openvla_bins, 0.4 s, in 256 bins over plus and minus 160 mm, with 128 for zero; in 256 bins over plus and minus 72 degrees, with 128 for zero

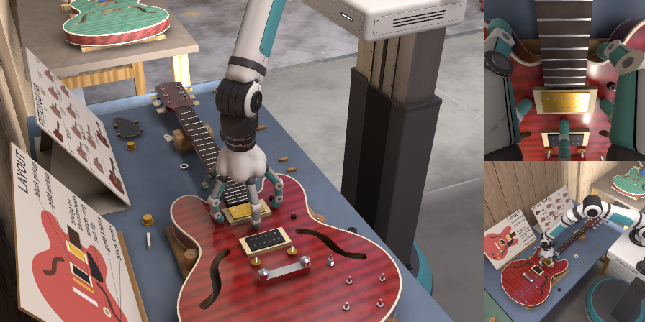R 3 91 1152, 4 83 56, 83 29 -48, 138, tips 0 -103 141, 73 -23 146, 39 51 147, -38 51 147, -57 -19 147. Base. Camera 802, -3 -83 -56

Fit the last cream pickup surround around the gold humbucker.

128 128 128 128 128 128 220 128 128 128 128 128 128 123 122 129 128 128 128 131 130 128 128 128 128
